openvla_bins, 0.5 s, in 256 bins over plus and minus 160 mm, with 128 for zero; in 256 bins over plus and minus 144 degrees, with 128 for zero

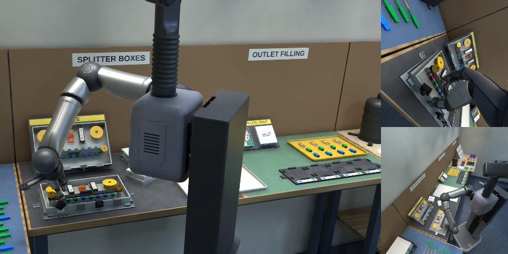R -400 206 1570, 26 83 49, -32 -40 86, 33, tips 12 17 104, 20 62 105, 5 62 105, -8 33 56. Base. Camera 857, 6 -93 -36

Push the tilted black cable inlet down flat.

122 139 127 136 137 114 103 128 128 128 128 128 128 128 128 128 128 128 128 128 128 128
